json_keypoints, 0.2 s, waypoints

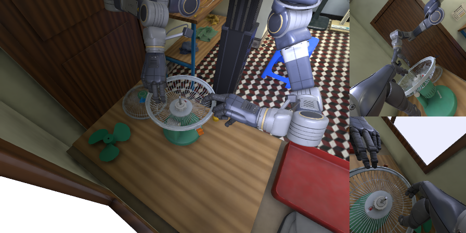R 499 -49 265, 0 0 -100, 89 46 0, 56, tips 15 11 124, 24 82 125, 6 82 125, -10 40 66, -22 39 59. L 462 148 240, 6 -61 -79, 3 79 -61, 96, tips 15 11 123, 24 -104 125, 6 -106 125, -10 -40 70, -21 -38 67. Base. Camera 788 240 686, -44 -38 -82, -56 82 -8
{"right": {"points": [499.4, -49.6, 385.2, 465.7, -66.5, 265.2, 532.8, -31.9, 265.2], "thumb": [15.2, 11.4, 124.3], "index": [23.9, 81.7, 125.5], "middle": [6.3, 82.1, 125.5], "ring": [-9.8, 40.1, 66.1], "little": [-21.6, 39.4, 59.1]}, "left": {"points": [454.8, 221.4, 334.9, 463.2, 194.4, 204.7, 460.1, 102.4, 275.2], "thumb": [14.6, 11.0, 123.4], "index": [23.7, -104.2, 124.8], "middle": [6.4, -105.6, 125.4], "ring": [-10.0, -40.0, 69.7], "little": [-21.3, -38.0, 66.8]}, "base": [0.0, 0.0, 0.000]}

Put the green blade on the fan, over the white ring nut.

{"right": {"points": [499.3, -49.6, 385.2, 466.0, -66.9, 265.2, 532.6, -31.5, 265.3], "thumb": [15.4, 11.3, 124.3], "index": [23.9, 81.9, 125.5], "middle": [6.3, 82.3, 125.5], "ring": [-9.9, 40.1, 66.2], "little": [-21.4, 39.5, 59.2]}, "left": {"points": [454.9, 221.4, 334.5, 463.4, 194.3, 204.2, 460.3, 102.3, 274.8], "thumb": [14.7, 11.9, 123.3], "index": [23.7, -105.9, 124.3], "middle": [6.6, -106.8, 125.2], "ring": [-10.0, -40.0, 67.7], "little": [-21.1, -38.0, 63.1]}, "base": [-0.5, -0.1, 0.000]}
